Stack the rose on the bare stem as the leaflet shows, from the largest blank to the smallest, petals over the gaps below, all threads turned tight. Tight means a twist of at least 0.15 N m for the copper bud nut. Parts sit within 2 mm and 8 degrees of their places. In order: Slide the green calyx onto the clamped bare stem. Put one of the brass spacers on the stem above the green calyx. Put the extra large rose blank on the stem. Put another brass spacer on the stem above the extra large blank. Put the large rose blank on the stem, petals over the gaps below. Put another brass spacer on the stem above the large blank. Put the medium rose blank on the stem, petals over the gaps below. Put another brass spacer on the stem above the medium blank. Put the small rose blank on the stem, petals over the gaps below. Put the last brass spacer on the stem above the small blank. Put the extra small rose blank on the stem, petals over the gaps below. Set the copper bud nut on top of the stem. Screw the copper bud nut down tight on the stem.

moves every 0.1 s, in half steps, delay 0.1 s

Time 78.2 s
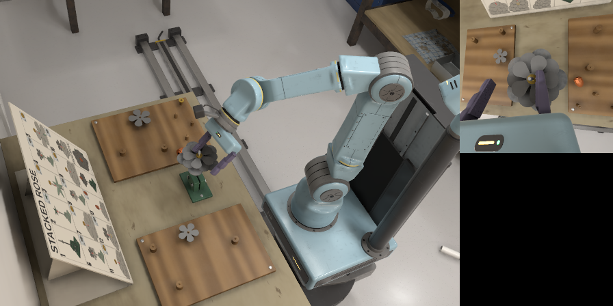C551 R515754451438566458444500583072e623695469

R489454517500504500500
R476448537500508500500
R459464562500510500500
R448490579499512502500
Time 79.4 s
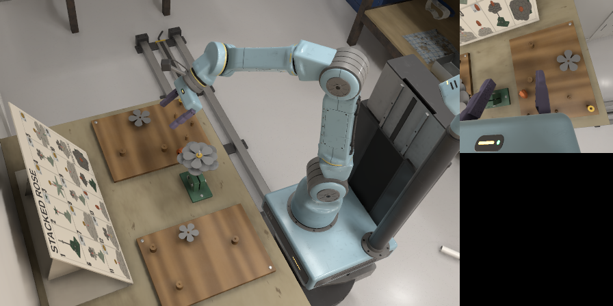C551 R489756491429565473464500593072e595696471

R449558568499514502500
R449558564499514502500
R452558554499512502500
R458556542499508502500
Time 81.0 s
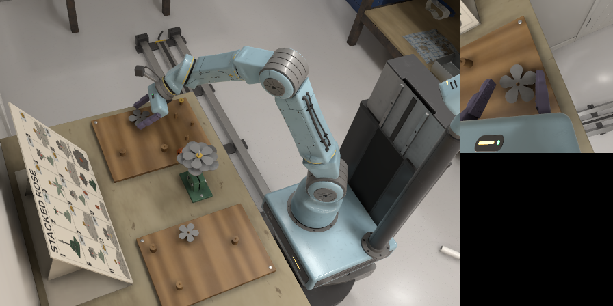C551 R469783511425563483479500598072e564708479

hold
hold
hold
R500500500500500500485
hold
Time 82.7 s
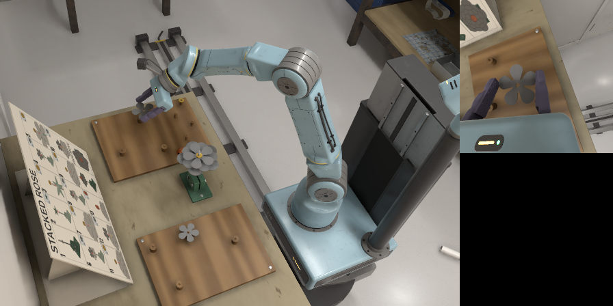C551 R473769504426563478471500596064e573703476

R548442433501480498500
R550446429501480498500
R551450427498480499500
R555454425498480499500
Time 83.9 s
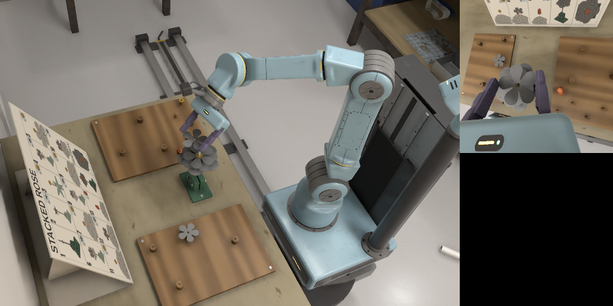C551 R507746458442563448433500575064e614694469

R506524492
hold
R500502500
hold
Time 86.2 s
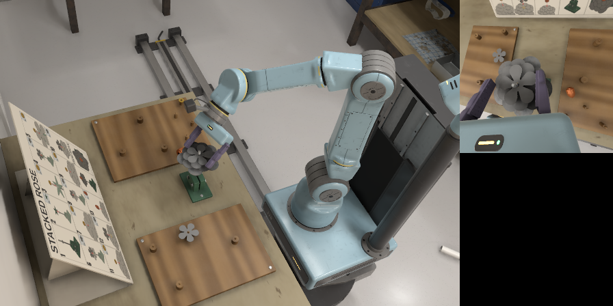C551 R509755455443563447432500574072e613694469

R499466538500504500500
R500466565501508498500
R502486591501512498500
R500508604501514498500
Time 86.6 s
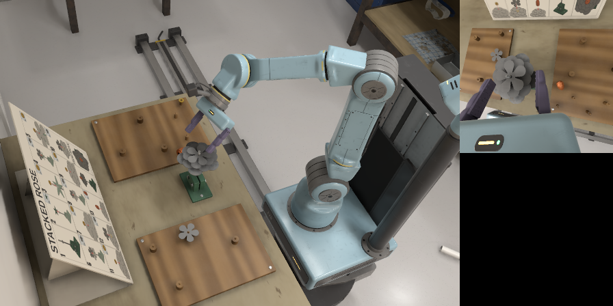C551 R509749465441564450435500576072e615694469

R500518610501516498500
R498526605501516498500
R499534603500516500500
R499538603502516501500
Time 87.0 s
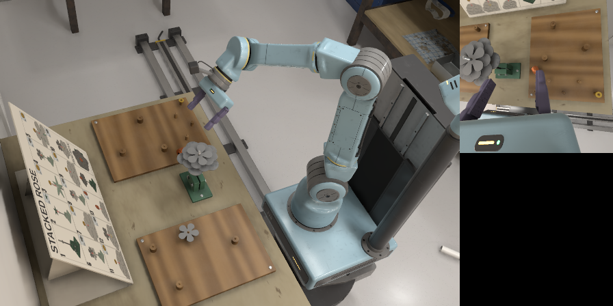C551 R510753488437565457445501583072e609694471

R498540600503516499500
R496544599501516498500
R494550598501516498500
R493554593501516498500
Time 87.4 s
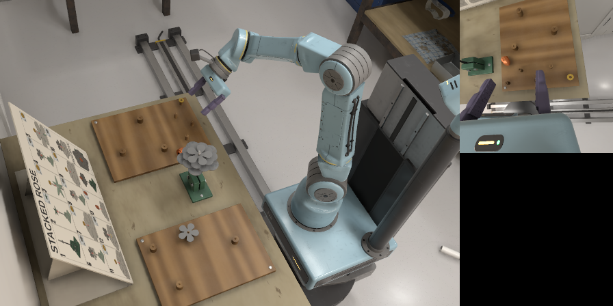C551 R509761507433565464453500588072e598696474

R490558585501514498500
R488558566500510500500
R486552540
R489534517
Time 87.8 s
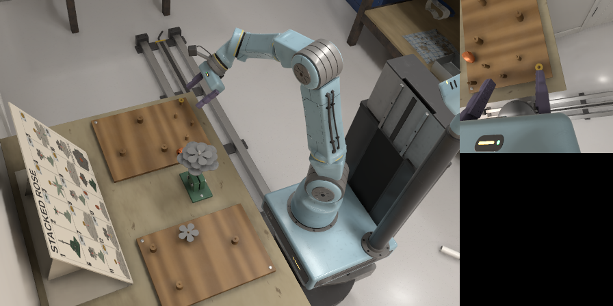C551 R507775526430566472462500593072e583700481

R495516506
hold
hold
hold
R486516493500502500460
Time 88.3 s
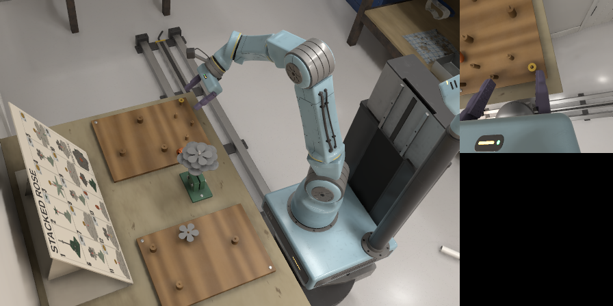C551 R506778528430566472463500593072e579702484

R473530486500502500460
R473530486500500500460
R481520493500500500467
R491510495
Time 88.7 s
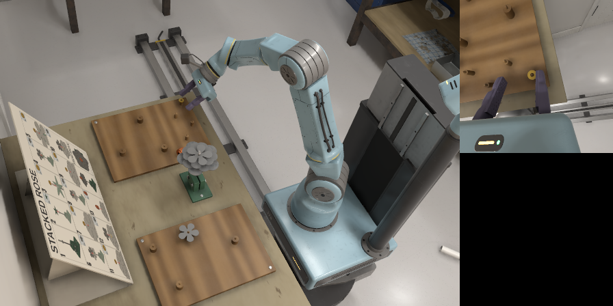C551 R502783525430566472463500593044e575703484

R497502496
hold
hold
hold
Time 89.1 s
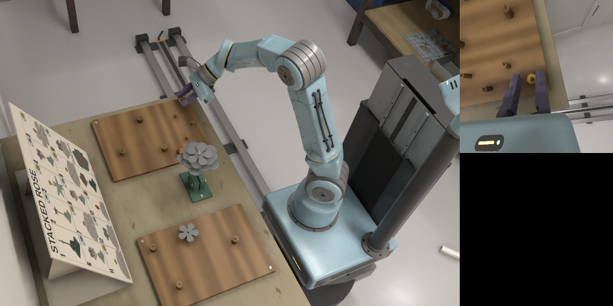C551 R501784525430566472463500593024e574704484

R500500500500500500484
hold
hold
hold
hold
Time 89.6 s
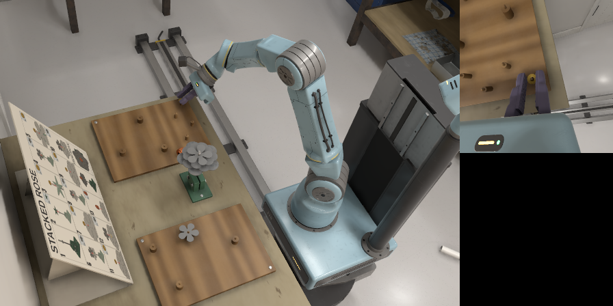C551 R501784525430566472463500593015e574704484

hold
hold
R500492500
R501480498
R503458486500498500500
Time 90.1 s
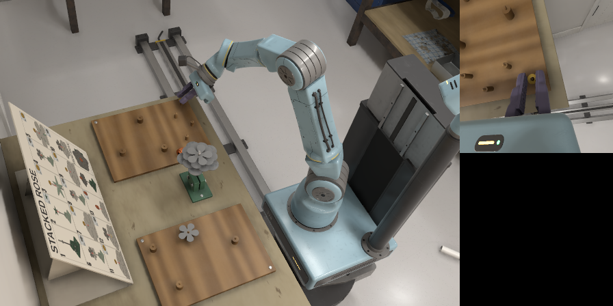C551 R501783525430566472463500593015e574704483

R506438471500496500500
R510432451500494500500
R512436432500492500500
R515442418500492500500
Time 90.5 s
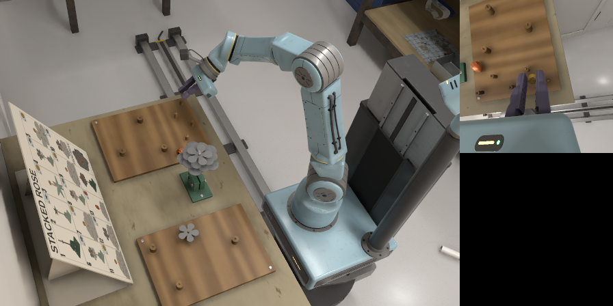C551 R502770517431566470460500592015e583700479

R517448414500492500500
R518456413500492500500
R519460411501492498500
R519462406501490498500
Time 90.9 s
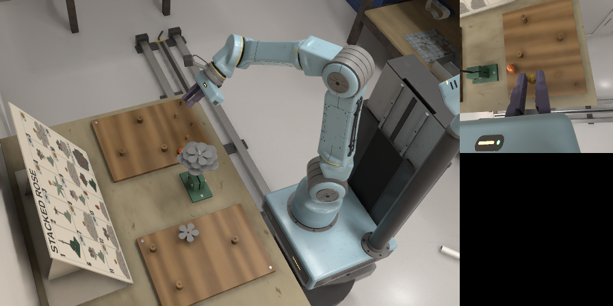C551 R506759498433566466455500589015e599695472

R517466405500490500500
R518470404500492500500
R519472406500492500500
R520476405500490500500
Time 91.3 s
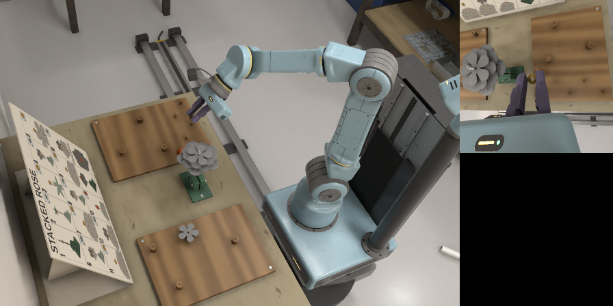C551 R510752477435566462449500586015e614694470

R518480404500490500500
R516488412500494500500
R517496419500496500500
R512506446
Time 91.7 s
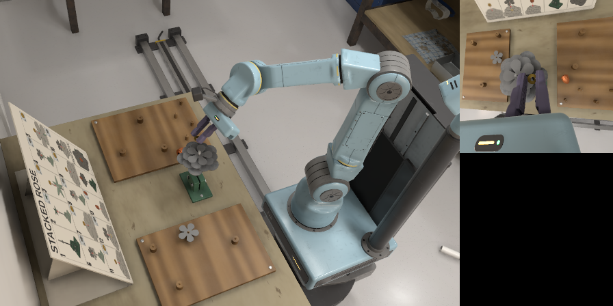C551 R513749457438566459445500583015e623695470

R507512465
R503510486
R501504494500498500500
hold
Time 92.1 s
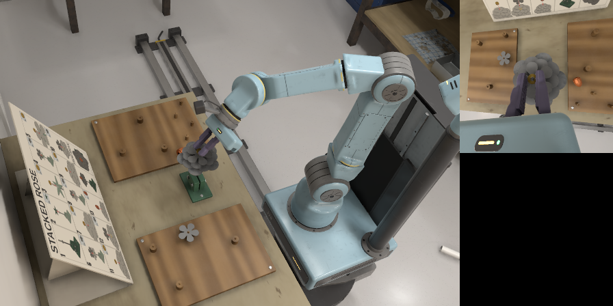C551 R515750451438566458444500583015e625695469

R499500502
hold
hold
R499498502
R499500502
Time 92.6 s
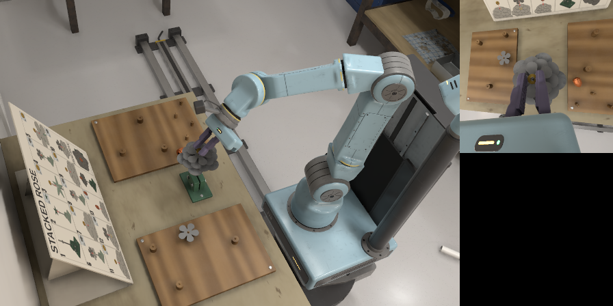C551 R515750451438566458444500583015e624695469

R500504500
R500504500
hold
hold
hold
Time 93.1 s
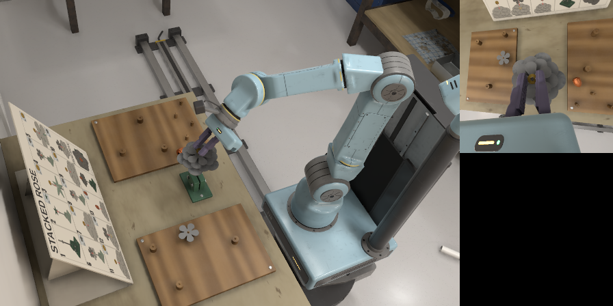C551 R515751451438566458444500583015e624695469

hold
R500502500
R500504500
R500508500
R500512500
R502514501
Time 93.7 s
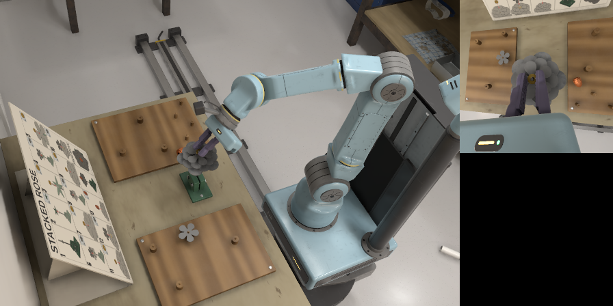C551 R515752451438566458444500583015e624695469

R502510501
R500504500
hold
hold
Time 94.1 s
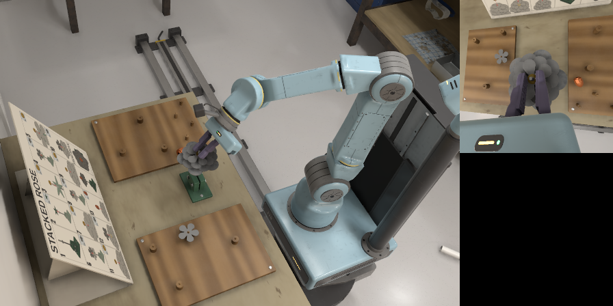C551 R515754451438566458444500583015e623695469

R500500500500500500540
R500500500500500500540
R500500500500500500540
R500498500500500500532
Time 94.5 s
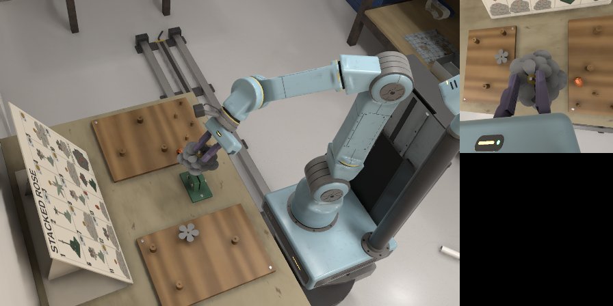C551 R515754451438566458444500583034e623695469

hold
hold
hold
R499496502
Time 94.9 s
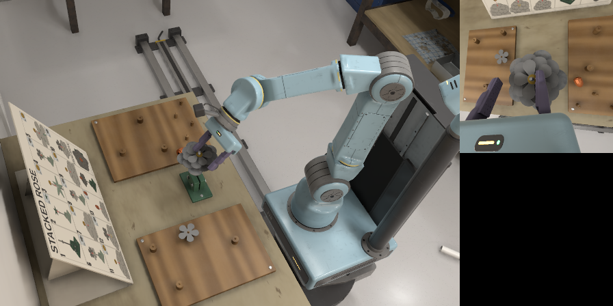C551 R515753451438566458444500583059e623695469

R498488499
R497468489505494496500
R495454475508488493500
R490462454514482489500
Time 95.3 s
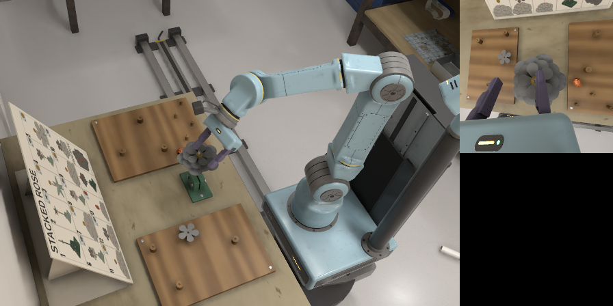C551 R514749450441568457441499581059e623695469

R488480435518476487500
R485502429519474485500
R487518430518474487500
R486532432518474487500
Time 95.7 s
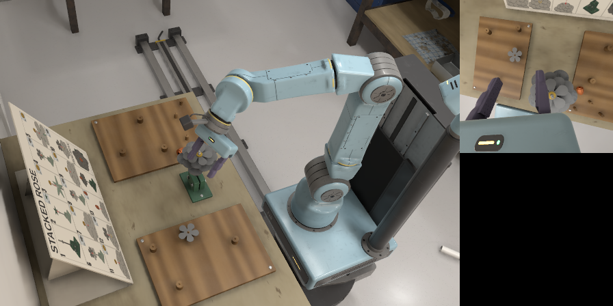C551 R511746436455579458428496569059e616694467

R488540435518474487500
R489550443519474485500
R492556451519474485500
R492562458518474487500
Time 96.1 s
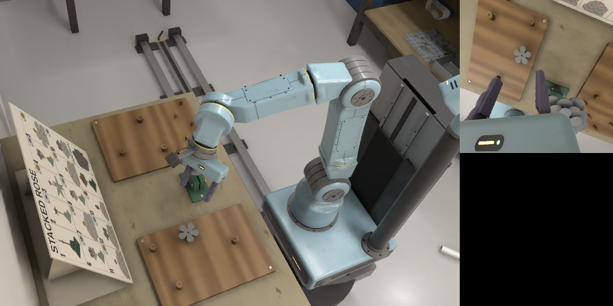C551 R509755423472588463415496553059e602695463

R496568464518474487500
R498570474518476487500
R498570483516478486500
R500562491511486492500
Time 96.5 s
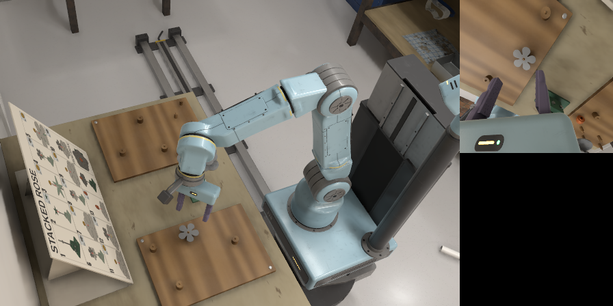C551 R508770416488595472407499536059e588698458

R500550496504494497500
R501526498
hold
hold
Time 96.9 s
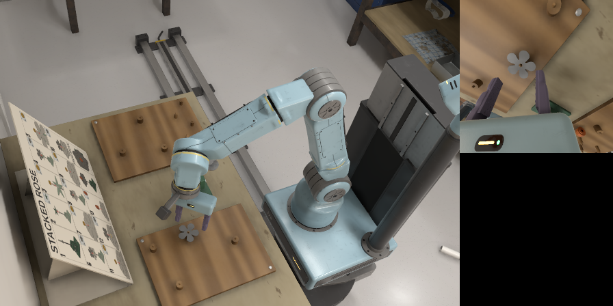C551 R507779415492596474405500531059e582700456

hold
R497518492
R497534485e479508498
R497532485
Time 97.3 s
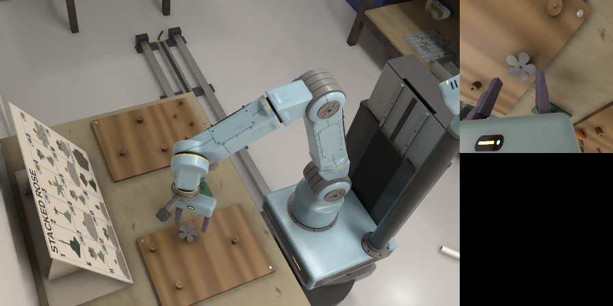C551 R507781414492596474405500531059e581700456

R497520492
R500510496
R503504499
hold
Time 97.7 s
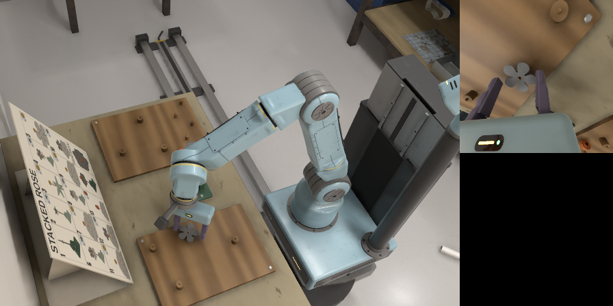C551 R507785412492596474405500531059e578701455

hold
hold
R500500500500500500484
hold
hold
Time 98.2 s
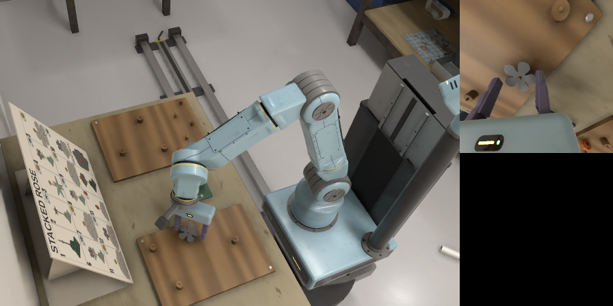C551 R507785412492596474405500531057e578701455

hold
hold
hold
R500494500500500500490
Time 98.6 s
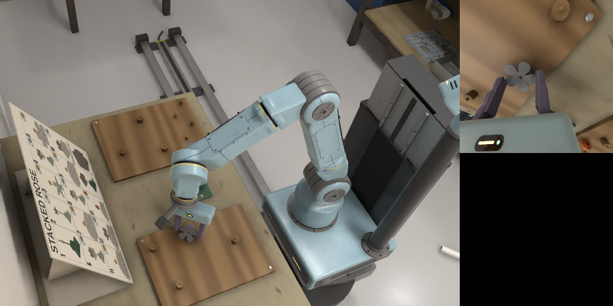C551 R507785412492596474405500531051e578701455

R500486500
R500470504500502500500
R501448512500508500500
R503428524500514500500
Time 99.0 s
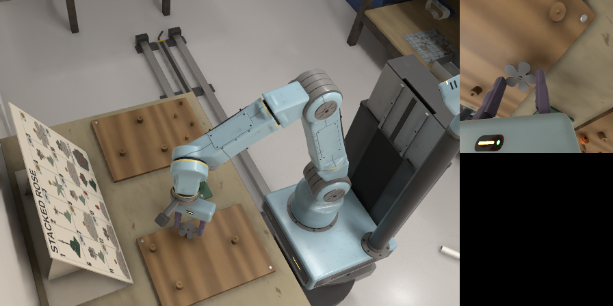C551 R507781413491596474405500533051e579701456

R505422539500520500500
R505424556502524501500
R507430564500526500500
R507436569500526500500
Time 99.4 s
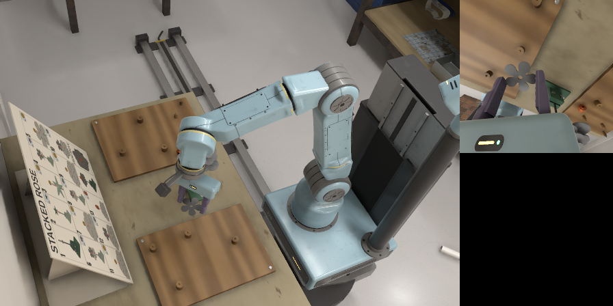C551 R508764422487596476412500547051e589698459

R508442576501526498500
R509448583501526498500
R511454584502526501500
R511468584502524501500
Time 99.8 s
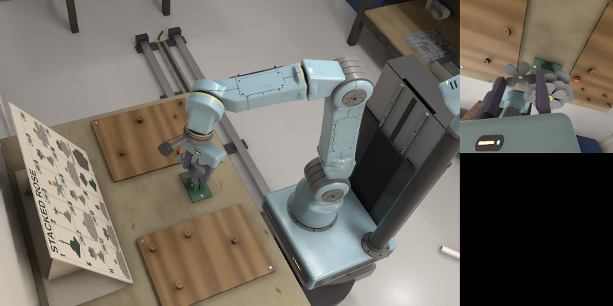C551 R510752439483596479423500563051e598696463

R509486579500520500500
R506506559500512500500
R505518534500506500500
R503520513
